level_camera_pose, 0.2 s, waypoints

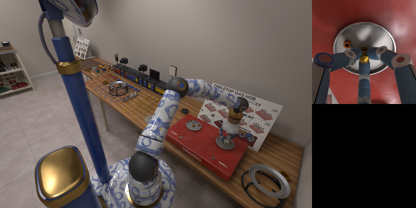R 407 647 596, 1 100 1, -99 1 -14, 9, tips 0 -12 146, 11 7 147, -11 7 147. Base. Camera 731, 1 56 83, 100 -1 0
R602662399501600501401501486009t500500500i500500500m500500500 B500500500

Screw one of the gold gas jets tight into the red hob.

R602662399501600501401501486000t500504498i494497497m506497497
